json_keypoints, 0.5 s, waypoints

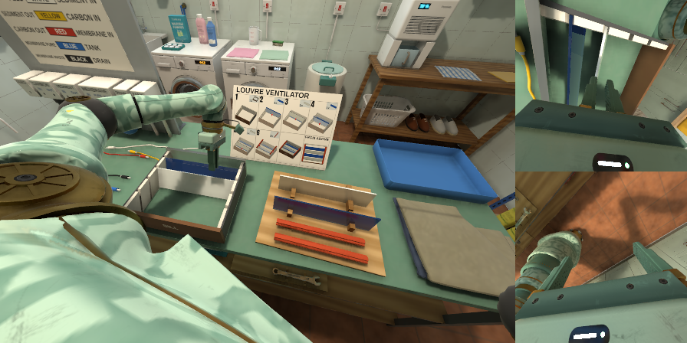R 258 -511 163, 0 0 -100, 0 -100 0, 110. L 375 425 125, -38 -18 -91, -83 -37 42, 16. Base. Head 37 49. Camera 123 47 586, 53 39 -75, 60 -80 0
{"right": {"points": [258.2, -511.4, 283.0, 258.0, -446.5, 163.0, 258.1, -576.5, 163.0]}, "left": {"points": [421.1, 446.0, 234.3, 360.6, 417.8, 133.0, 390.3, 431.2, 117.9]}, "base": [0.0, 0.0, 0.000], "head": [0.640, 0.854]}

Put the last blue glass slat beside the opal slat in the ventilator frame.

{"right": {"points": [258.1, -511.6, 283.0, 258.0, -446.6, 163.0, 258.1, -576.6, 163.0]}, "left": {"points": [453.2, 238.3, 258.5, 413.4, 220.6, 144.9, 449.4, 236.1, 136.9]}, "base": [0.0, 0.1, 0.000]}
